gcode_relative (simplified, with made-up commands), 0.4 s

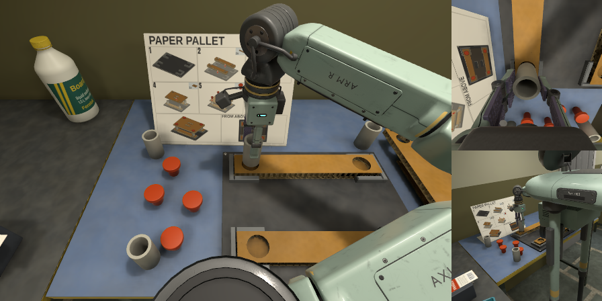R 591 -65 113, 0 0 -100, -100 -1 0, 42. Base. Head 0 49. Camera 234 0 494, 66 0 -75, 0 -100 0

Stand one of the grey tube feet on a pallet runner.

G91 G1 X-0.7 Y0.6 Z-8.5 A0.0 B0.0 C0.0 S38.7
